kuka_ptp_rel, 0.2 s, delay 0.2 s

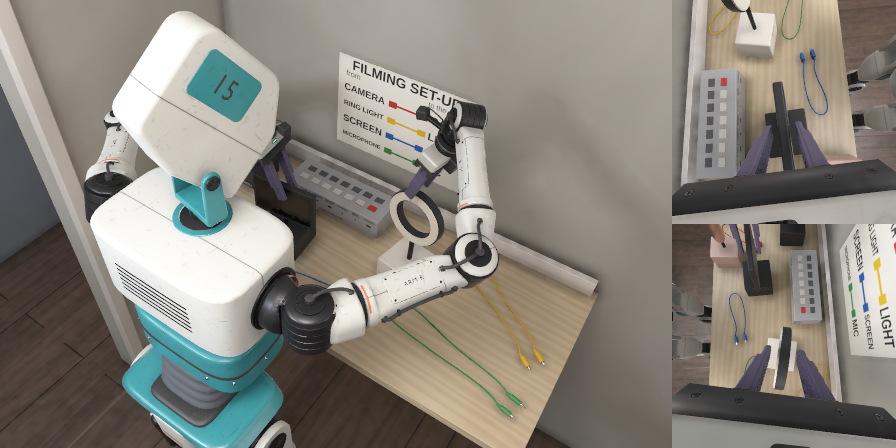R joints 89 35 -66 71 -85 97 -42, 574 -175 1103, 6 33 -94, 98 -18 0, 48. L joints 75 47 -72 99 -87 82 -36, 488 155 979, 4 -34 -94, -100 -9 -1, 42. Torso joints 408. Base. Camera -405 -581 2049, 58 38 -72, 56 -82 2

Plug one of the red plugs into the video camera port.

L: PTP_REL {A1 1.49, A2 -0.09, A3 0.85, A4 0.05, A5 1.16, A6 1.72, A7 0.61}
